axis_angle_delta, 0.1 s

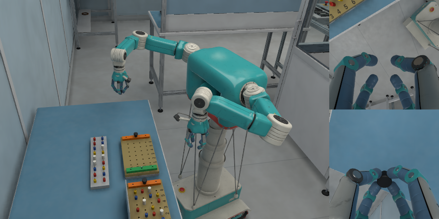R 500 -267 177, -1 -1 -100, 83 -55 0, 17, tips 0 -14 123, 15 0 123, 0 16 123, -16 0 123. L 417 353 243, 1 0 -100, 0 -100 0, 32, tips 0 22 123, 22 0 123, 0 -23 124, -23 0 123. Base. Camera 1006 1107 1045, -41 -72 -56, -88 48 4

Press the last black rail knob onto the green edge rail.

right position: 0.0 0.0 0.0; gripper: 0.2; thumb: 0.0 0.8 -0.4; index: -1.1 0.0 -0.5; middle: 0.1 -1.1 -0.5; ring: 1.0 0.0 -0.5
left position: 0.0 0.0 0.0; gripper: 3.2; thumb: 0.0 0.0 0.0; index: 0.0 0.0 0.0; middle: 0.0 0.0 0.0; ring: 0.0 0.0 0.0
base: 1.9 -0.3 5.4
